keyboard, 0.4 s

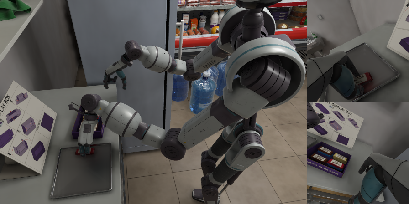R -230 808 1103, 0 99 -10, -100 1 7, 56, tips 22 6 153, 21 110 155, 9 54 93. L -347 923 720, -17 99 -2, -10 0 100, 13, tips 21 -34 153, 24 -81 155, 9 -55 85. Base. Camera 948, 0 65 76, 100 1 0

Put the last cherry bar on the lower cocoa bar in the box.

R> x1 L> r26 w1 e1 x13
